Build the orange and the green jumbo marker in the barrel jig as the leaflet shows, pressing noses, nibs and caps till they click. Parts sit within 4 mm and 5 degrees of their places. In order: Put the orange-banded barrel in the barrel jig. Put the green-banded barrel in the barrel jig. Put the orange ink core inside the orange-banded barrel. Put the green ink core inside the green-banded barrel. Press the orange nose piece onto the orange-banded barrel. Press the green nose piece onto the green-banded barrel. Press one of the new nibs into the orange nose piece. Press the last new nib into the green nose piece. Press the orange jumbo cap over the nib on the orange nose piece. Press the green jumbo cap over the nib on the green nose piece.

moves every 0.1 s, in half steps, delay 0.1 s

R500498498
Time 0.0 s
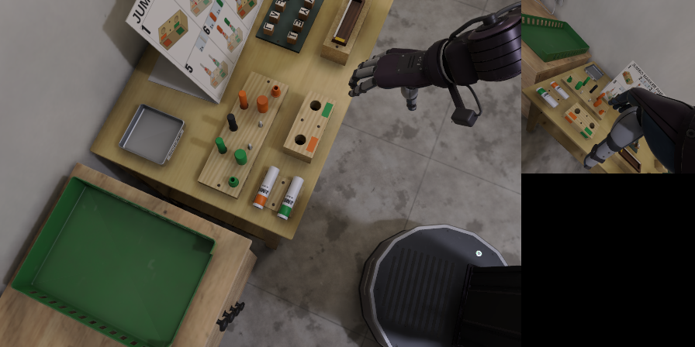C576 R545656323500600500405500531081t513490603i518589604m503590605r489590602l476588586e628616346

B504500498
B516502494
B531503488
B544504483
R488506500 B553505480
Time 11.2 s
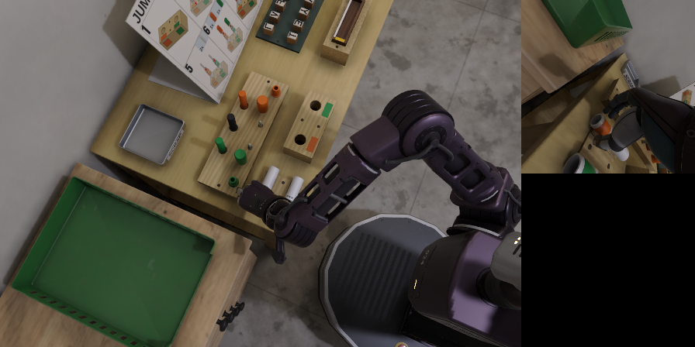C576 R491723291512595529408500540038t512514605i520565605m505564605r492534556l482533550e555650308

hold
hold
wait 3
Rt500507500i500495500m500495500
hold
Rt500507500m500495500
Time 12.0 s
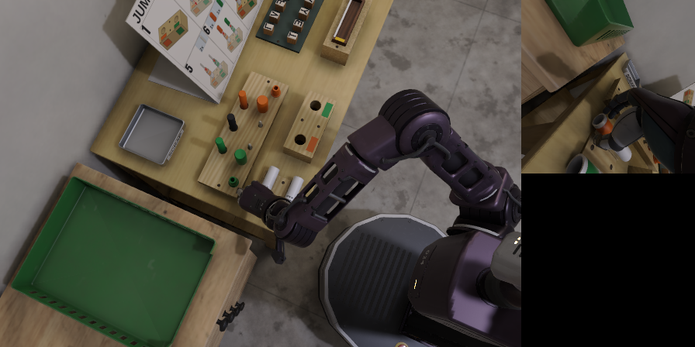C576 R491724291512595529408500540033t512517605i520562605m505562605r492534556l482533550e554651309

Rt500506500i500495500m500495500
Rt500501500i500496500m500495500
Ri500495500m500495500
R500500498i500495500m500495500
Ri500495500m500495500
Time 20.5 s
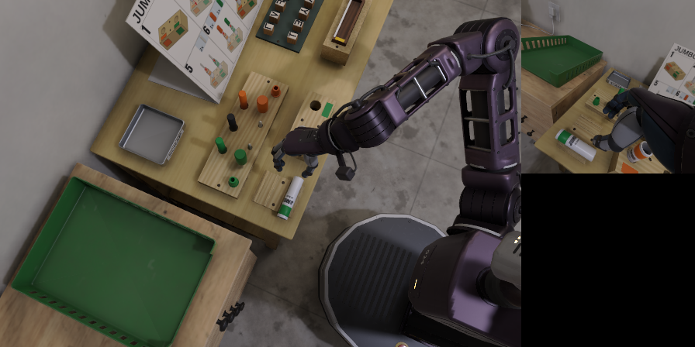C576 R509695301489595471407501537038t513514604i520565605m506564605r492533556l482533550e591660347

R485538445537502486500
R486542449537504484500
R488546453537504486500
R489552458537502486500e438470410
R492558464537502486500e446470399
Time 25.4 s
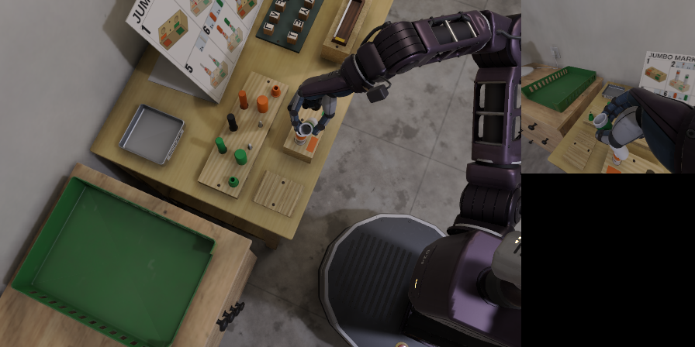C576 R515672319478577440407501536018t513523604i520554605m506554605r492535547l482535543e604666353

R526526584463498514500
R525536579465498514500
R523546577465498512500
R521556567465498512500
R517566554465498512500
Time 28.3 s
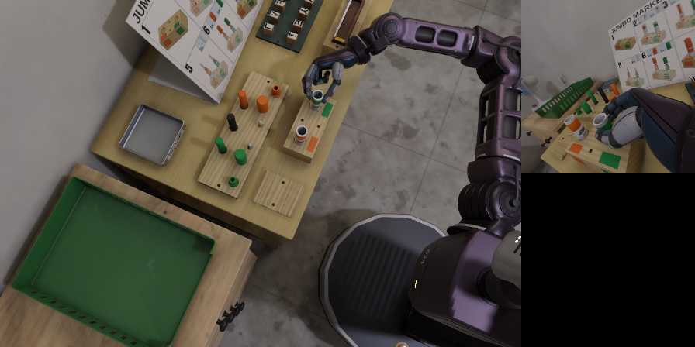C576 R524705346469536412406499533019t513523604i520554605m506554605r492535547l482535543e623699360

Rt500511497i499494498m500494498r499501500
R498498498t500504499i500498499m500498499r500501500
Rt500499500i500501500m500501500r500499500
Rt500497500i500503500m500503500r500499500
Rt500495500i500505500m500505500
Rt500493500i500508500m500508500r500500503l500500502
Rt500496500i500506500m500506500r500499503l500499503
Rt500499500r500499506l500499505
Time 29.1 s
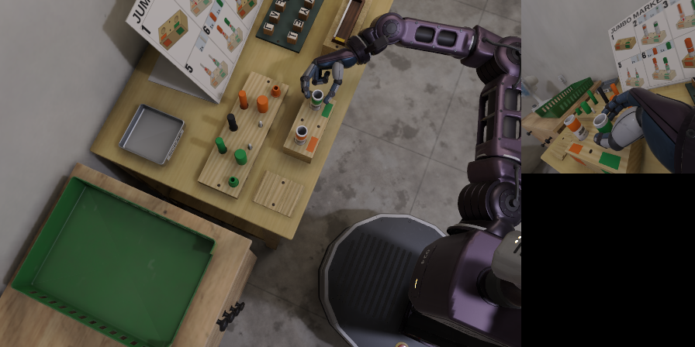C576 R524705346469536412406499533032t513516605i520560605m506561605r492535549l482534544e623699360

hold
hold
R503486505m499500500r500500502l500500501
R504472511r500500502l500500501
R505456519507500497500e494484499
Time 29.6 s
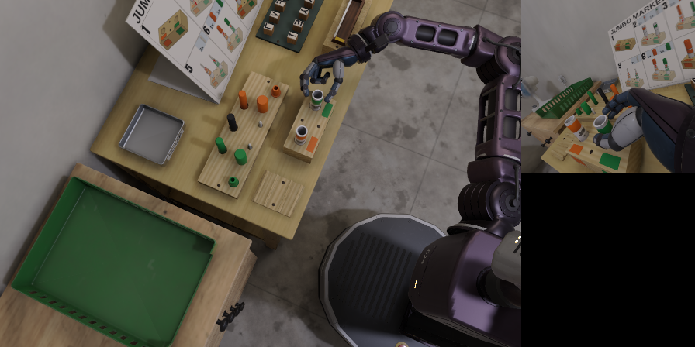C576 R524703347469536412406499533033t513516605i520562605m505563605r492534554l482533548e623698360

R504448523515500495500t500502500m500499500l501499502e488474500
R492442523526500492500t500506499i499497500m500497499l501499501
R477446518532500489500t500501500i499500500m500499500
R458456511537500486500t500506499i499497500m500497499r500500499
R445470503539500486500t500499500i500499500m500499500r500501500
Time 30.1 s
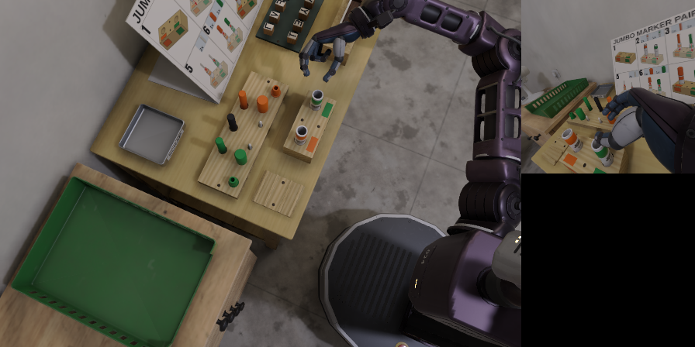C576 R522691353472554420406499533029t513520604i519561605m505561605r492534555l482533550e618691361

R438482495539500486500t500499500
R437492491539500488500r500500501
R437500489539500488500e438450481
R435504487539502486500e437452477
R438508485539502486500e437458475
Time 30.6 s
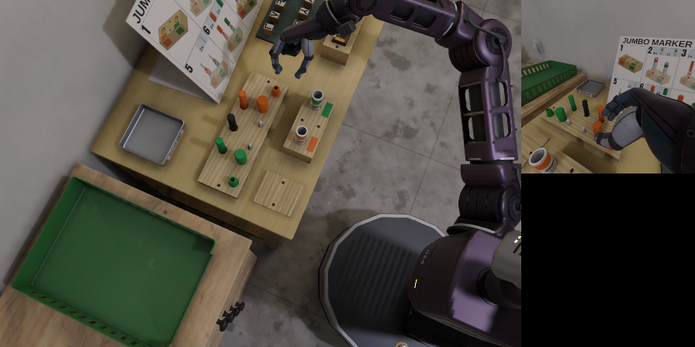C576 R506689353481580443405500532028t513519604i520560605m505560605r492534556l482532550e600679358

R440512484539500488500
R440516484539500488500
R440520482539500488500
R444526482539500486500
R448532483539500488500
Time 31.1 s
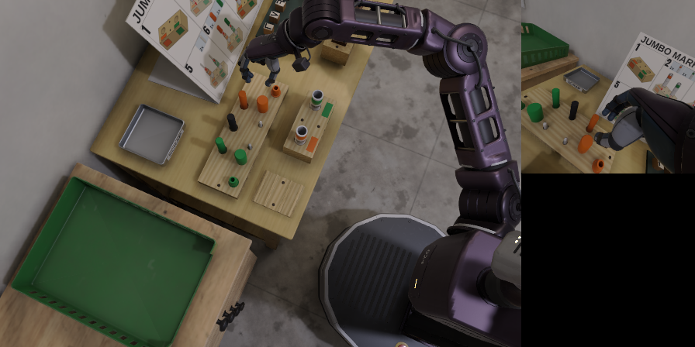C576 R491694350491596474405500532028t513519604i520560605m505560605r492534556l482532550e583669350

R456540484539502488500
R466544486534502490500e461486469
R482542489524500492500
R495534495
R500520498
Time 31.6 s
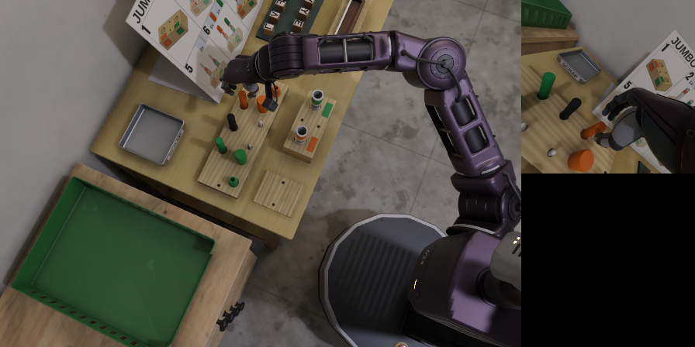C576 R482704348500600500405500533028t513519604i520560605m505560605r492534556l482532550e572666343

hold
hold
hold
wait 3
R502500500t500504500i500495500m500496500
R504502501
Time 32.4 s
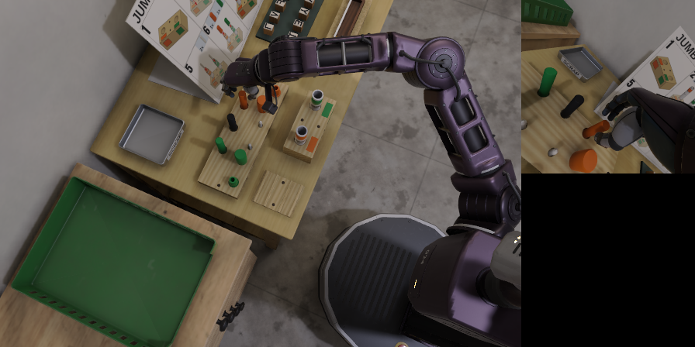C576 R482706349500600500405500533028t513519604i520560605m505560605r492534556l482532550e571667343

Rt500504500m500496500
Rt500504500i500495500m500496500
R500498498i500495500m500496500
Rt500503500i500495500m500496500
Rt500503500i500495500m500496500
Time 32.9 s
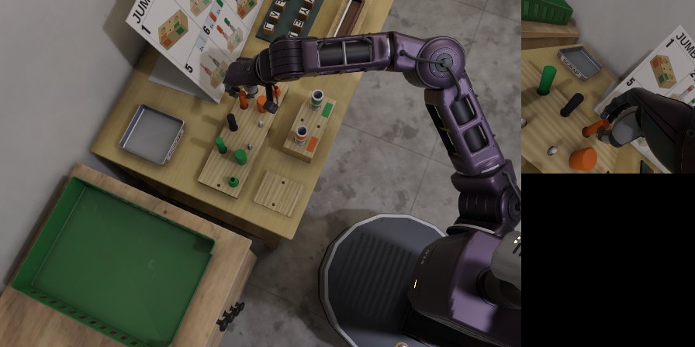C576 R482706349500600500405500533015t513525604i520552605m505553605r492534556l482532550e572667344

Rt500504500i500495500m500496500
Rt500499500i500500499m500496500
Ri500501499m500496500
R500498498t500504499i500496499m500499500r500500499
R500490498t501510498i499494499m500499499r500500498l500501499
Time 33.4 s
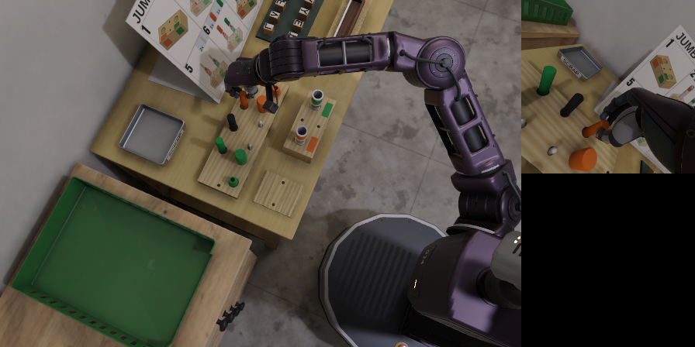C576 R482706349500600500405500533013t513524605i520550605m505548605r492534556l482532550e572667344

R501480496t500508498i499495499m500501499r500500497l500500498
R503464496i499496499m500499499
R503446496m500498499r500500497l500500498
R505428493t501506499
R512412488t502506499l500501498
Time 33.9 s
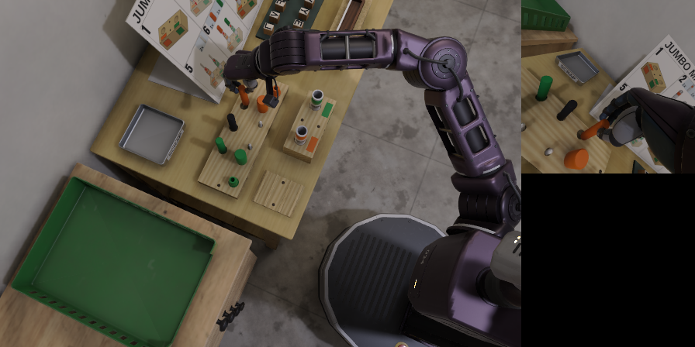C576 R483698349500600500405500532011t512526604i520549606m505550605r492534552l482533547e571665342

R526404480i499495499r500501498e512458478
R538406470e526454480
R552422458i499495498l500501499e540458491
R566444448e559460498
R577466442t501507498i499495498r499501499e575460501
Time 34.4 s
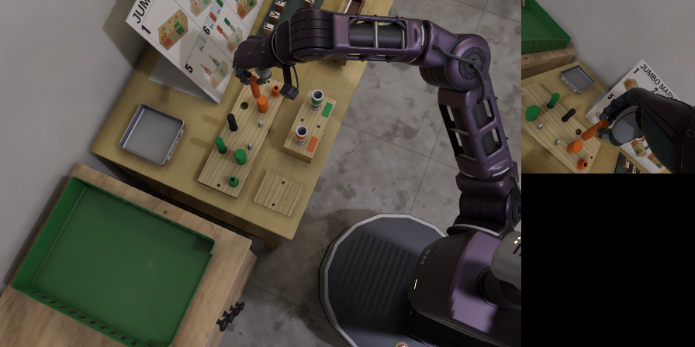C576 R491677342500600500405500532011t513526605i520549606m505549605r492535550l482534545e576656338

R582484437t501508498i499494498m500497499l500500499e578470505
R580502439r500501499e573484511
R573516444r500500499e565494513
R556522455m500498499
R538522468
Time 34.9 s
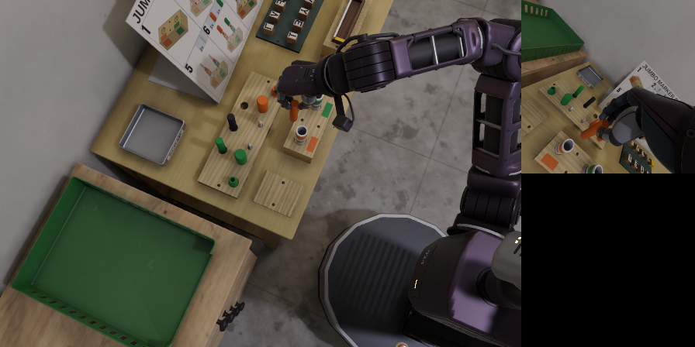C576 R511675328500600501405499532010t513526605i520549606m505549605r492535549l482534544e594649339

R519516483
R505508493
hold
hold
hold
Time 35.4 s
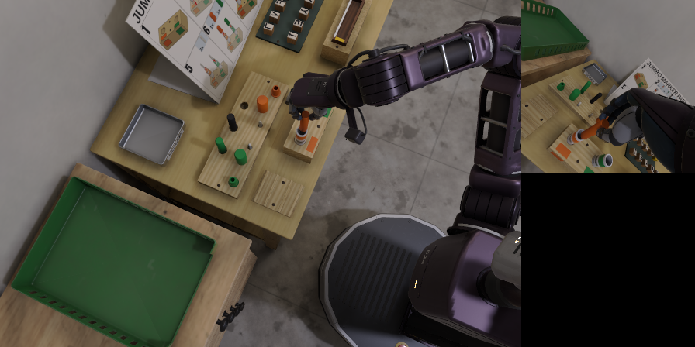C576 R515678325500600500405500533010t513526605i520549606m505549605r491535549l482534544e598650341

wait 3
R500506500495500503500
R500512500491500505500
R500518500
R500522498
R500530498
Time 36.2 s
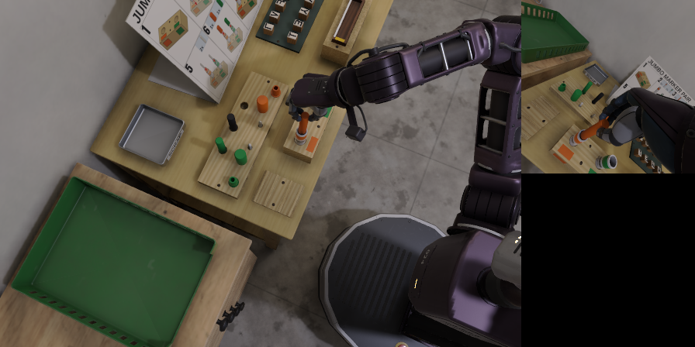C576 R514681325498600496405500533010t513526605i520549606m505549605r491535549l482534544e599652343

R500536498
R500540498
R500542498
R500544498
R498542498e497524516
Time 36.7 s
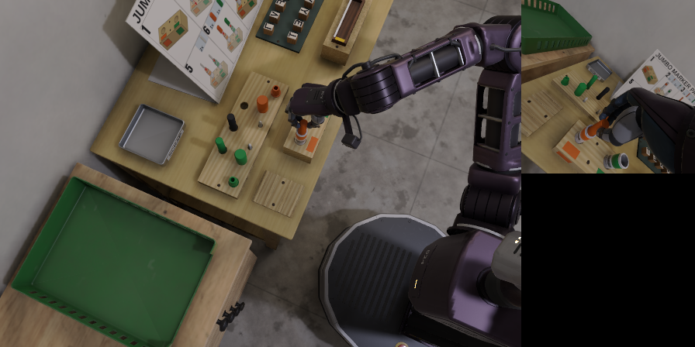C576 R515691325498600496405500533010t513526605i520549606m505549605r491535549l482534544e599655345

R500536498e497524516
R500530498e500516512
R501516496
hold
hold
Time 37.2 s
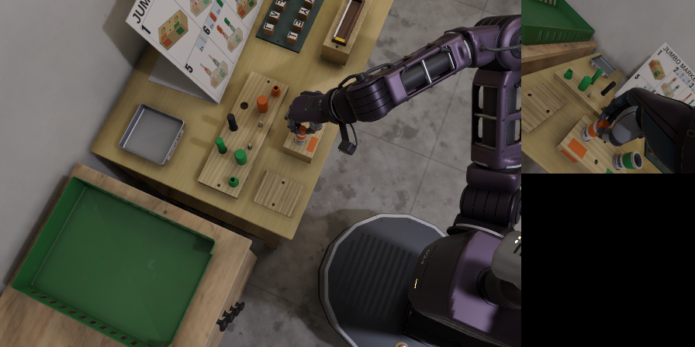C576 R514698325498600496405500533010t513526605i520549606m505549605r491535549l482534544e599659348

hold
hold
hold
R498498500t502508498i498493498l500500499
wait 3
Rt501504499i499497499m500499500
R500496498t499500500i501500500m500500501
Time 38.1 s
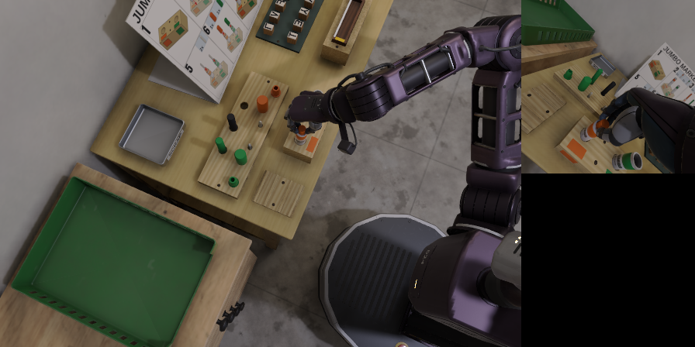C576 R514698325498600496405500533010t513526605i520549606m505549605r491535549l482534544e599659348

Rt500498500i500502500m500502500
Rt500496500i500504500m500504500
Rt500494499i499509499m500507499r500500502l500500501
Rt500496500r500499504
Rt500499500i500505500m500504500l501499504
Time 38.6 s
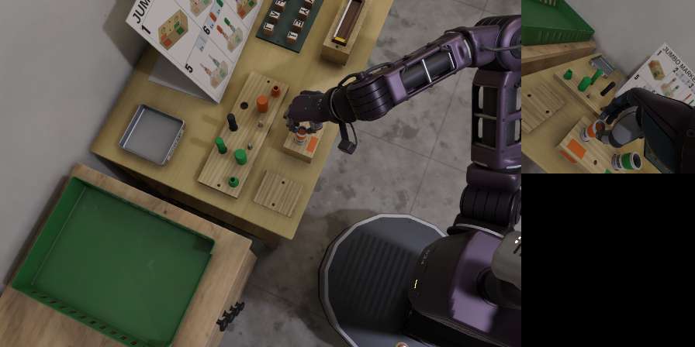C576 R514698325498600496405500533018t513522605i520553606m505553605r492535549l482534544e599659348

Ri500501500r500500503l500500503
Rr500500502l500499502
Rt500501500i500499500r500500502l500500501
Rl500500501
R496496497t500497500i500503500m500503500
R490490496t500497500i500503500r500500501l500500501
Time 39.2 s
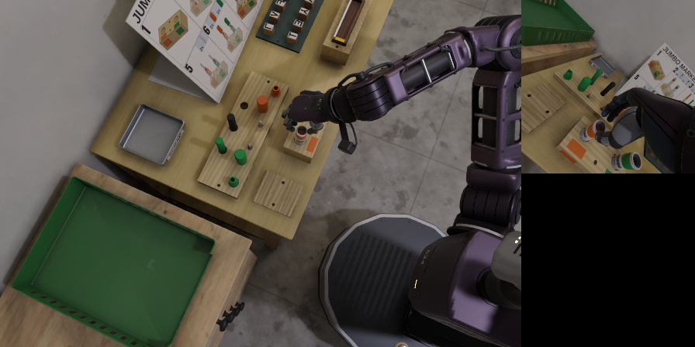C576 R514698325498600496405500533023t513521605i520557605m505557605r492534554l482533547e599659348

R472486495m500503500l500500501
R446484493502500500500
R422488491l501500501
R404492490502500500500
R398496491504500501500e410492456
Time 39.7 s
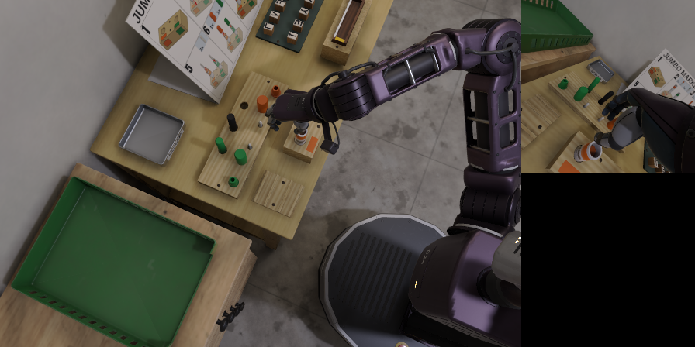C576 R504695324499600497405500533029t512518605i520560605m505560605r492534555l481534549e589656344

R396502490504502499500e409498450
R398508489l500499501
R400518489
R416530492504500501500
R442540494
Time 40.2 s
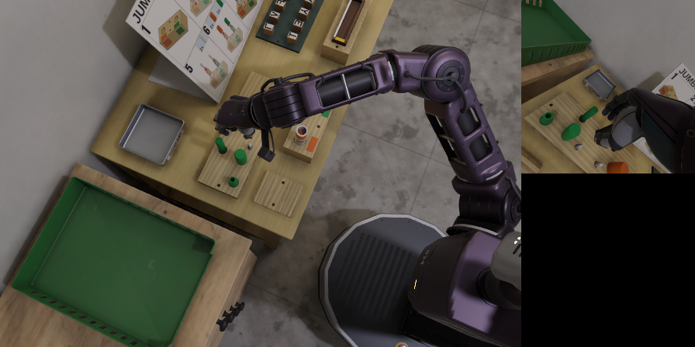C576 R478696322500600498406501533029t512518604i520560605m505560605r492534555l482533550e566658332

R470542497
R488536498
R498524498
hold
hold
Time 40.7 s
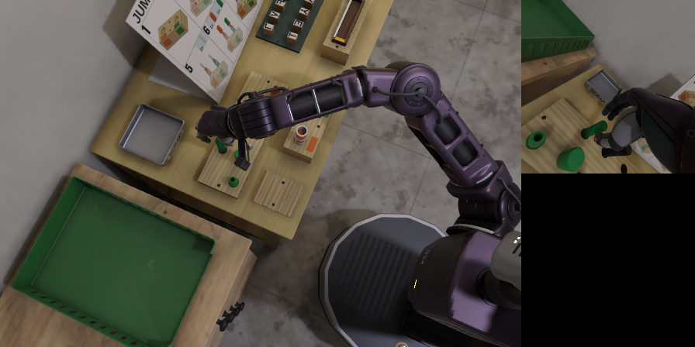C576 R470706322500600500406500533029t512518604i520560605m505560605r492534555l482532550e558664330

hold
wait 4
R503500496t500505500i500495500m500495500
R503502496
Rt500505500i500494500m500495500
Rt500505500i500494500m500495500
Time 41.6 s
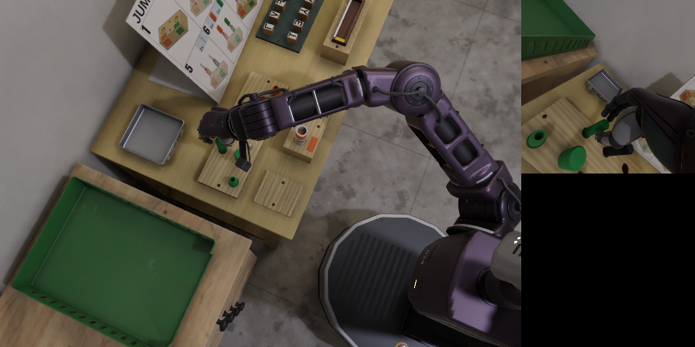C576 R470706321500600500406500533021t512522605i520556606m505556605r492534555l482532550e558664330

R500500498t500504500i500494500m500495500
Rt500504500i500494500m500495500
Rt500504500i500494500m500495500
Rt500500499i500499500m500495500
Rt500504499i500498499m500499499
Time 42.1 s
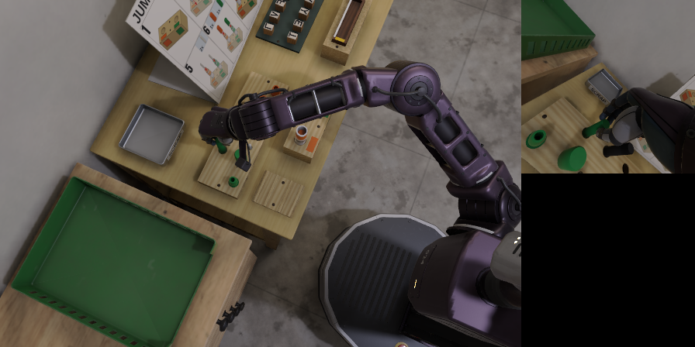C576 R470706322500600500406500533012t512525605i520549606m505550606r492534555l482532550e558664330

Rt501509497i499496498m500498498r500500499l500501498
R500498498t501509498r500500497l501500498
R500488498t501507498i499497499m500498499e503490494
R501476496l501500498
R505454497r500500498
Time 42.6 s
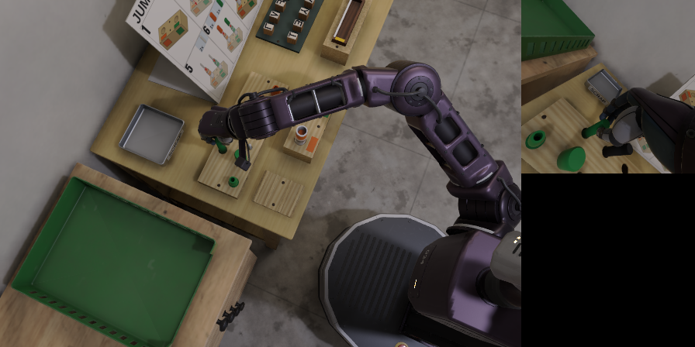C576 R470705322500600500406500533011t513526604i520549606m505550605r492534553l482533548e558663330

R510434502r500500498l500500498
R525416510i499496499l500501499
R548412518m500497499r500501498l500501499
R570420528l500501499e563464523
R589434536e579468534
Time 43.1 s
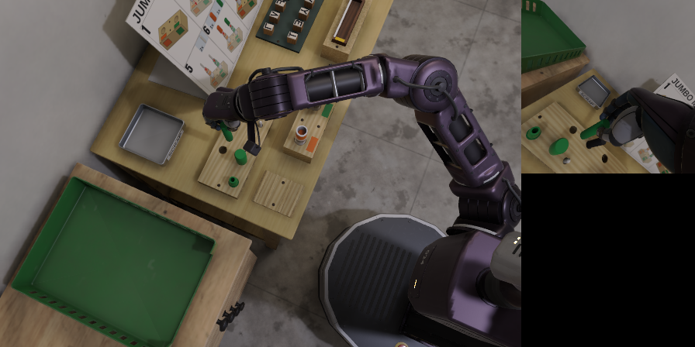C576 R477687325500600500406500533011t513527604i520550606m505550605r492535550l482534546e563658329

R598450541t501507498i500495498l500500499e590478544
R602464544t501508498r500500499e593492549
R606476545e600494544
R608486545i499496499l500501499e603500538
R606492545m499496498r500501499e601512538
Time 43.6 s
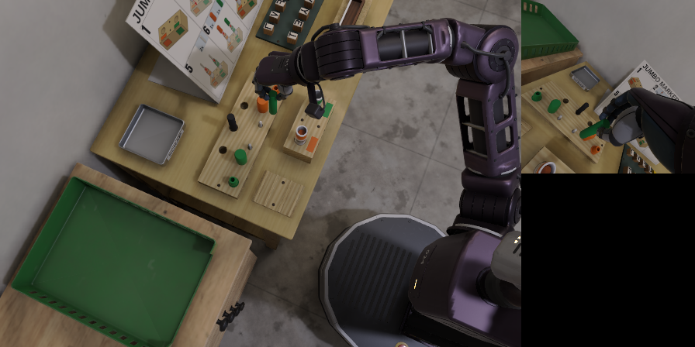C576 R502677336499600500406499533010t513527604i521549605m506550605r492535549l482534545e585652340

R604500544e595526539
R585506535e576530531
R557512524e551526521
R529510511
hold
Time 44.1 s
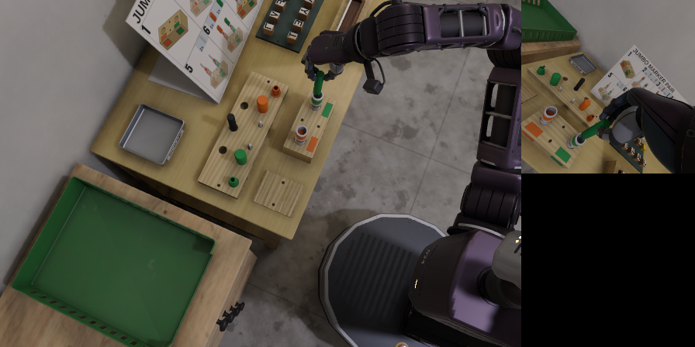C576 R523678345499600500406499533010t513527604i520549606m505550605r492536548l482535544e607658348

hold
hold
R500500498
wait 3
R500506498497500504500
R500512498495500505500
R500518500t500507498i499495498m500497499
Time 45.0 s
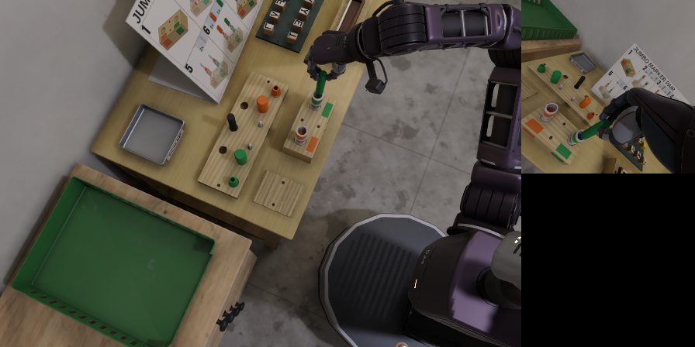C576 R524679345499600499406499533010t513527604i520549606m505550605r492536548l482535544e608659349

R500524498
R500530498
R500536498
R500540498
R500544498
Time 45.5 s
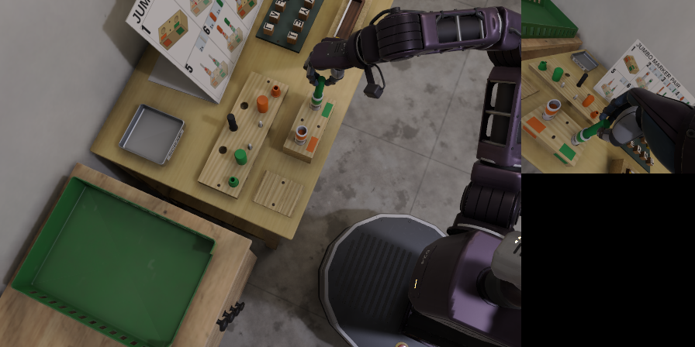C576 R524685345498600498406498533010t512527604i520549605m505550605r492536548l482535544e610663351

R498542498
R498542498
R500538498
R500530498
R500516498
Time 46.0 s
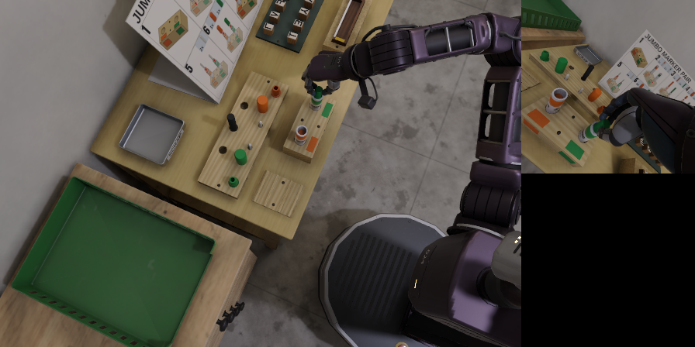C576 R524696345498600498406498533010t512527604i520549605m505550605r492536548l482535544e611668354

hold
hold
Rt501506499i499497499m500498499
R500498498t500502500i500499500m500499500
Rt500499500i500501500m500501500
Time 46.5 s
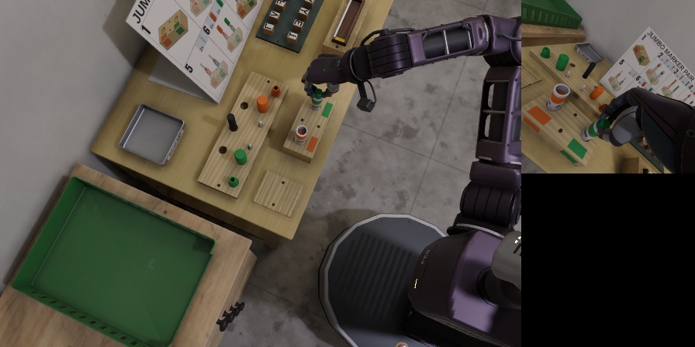C576 R524699345498600498406498533010t512526604i520549605m505550605r492536548l482535544e611669354

Rt500497500i500503500m500503500
Rt500495500i500505500m500505500
hold
Rt500498500i500505500m500504500r500499502l500499502
Rt501500500i500504500r500499504
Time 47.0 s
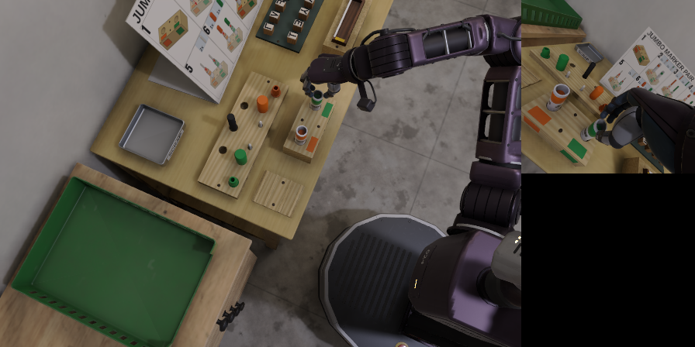C576 R524698345498600498406498533020t512521605i521554605m505555605r492536548l482535544e611669354

Rr500500503
Rr500500503l501498503
Rl501499503
R498492500t500496500i499504500m501504500
R494482499r500500502
R478478508l500500501
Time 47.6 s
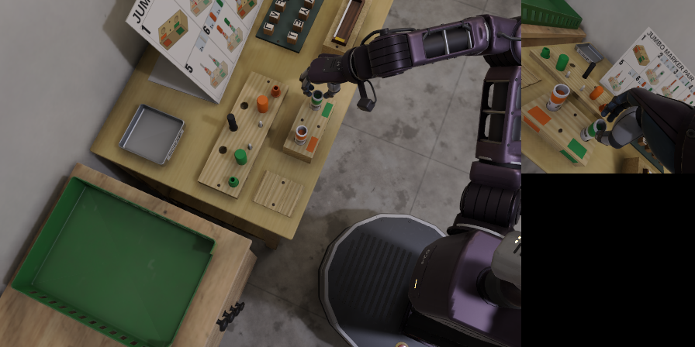C576 R524698345498600498406498533023t513521605i520558605m505557605r492535553l482533548e611669354

R454482520i500501500l500500501
R431500533502500498500r500499501l500500501
R418524539l500500501e431490490
R423550537502500498500e434502493
R436572532502500498500e443520500
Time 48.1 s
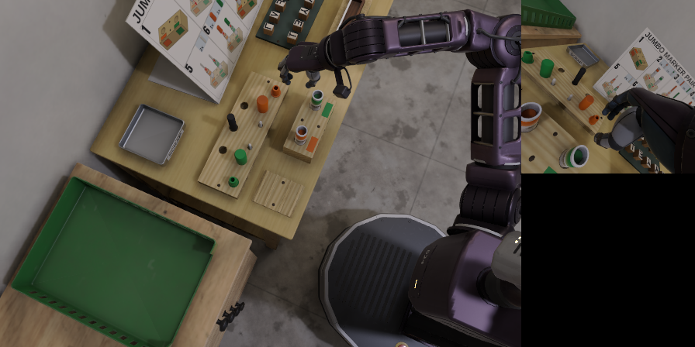C576 R511697352499600498406499533030t512518605i520561605m506561605r492534555l482533550e600665352

R456580521e459538511
R476574510504500501500e479540515
R491558503
R500542498
R503526496
